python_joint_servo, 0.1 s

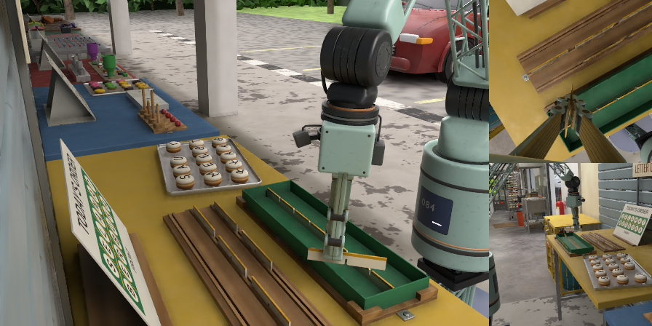R joints -25 36 98 -3 44 65, 754 328 91, 4 -2 -100, -61 -80 -1, 2. Torso joints 24. Camera 1198 912 532, -39 -85 -36, -91 42 -1
arm.servo_j([-0.440, 0.626, 1.715, -0.050, 0.777, 1.127])
arm.gripper.move(0.002)
torso.move(0.024)

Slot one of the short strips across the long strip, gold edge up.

arm.servo_j([-0.455, 0.610, 1.747, -0.058, 0.757, 0.991])
arm.gripper.move(0.000)
